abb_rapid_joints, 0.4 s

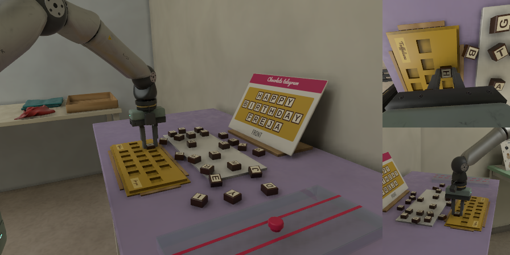R joints -45 51 -3 72 3 57 -49, 509 438 25, 0 0 -100, 100 0 0, 27. Torso joints 513. Camera 325 -421 322, 35 90 -27, 93 -38 -4
MoveAbsJ [-44.9,51.0,-3.2,72.1,3.0,56.7,-48.8], vmax, fine, tool0;
g_MoveTo 26.9;
Set_torso [512.6];

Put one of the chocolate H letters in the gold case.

g_MoveTo 41.9;
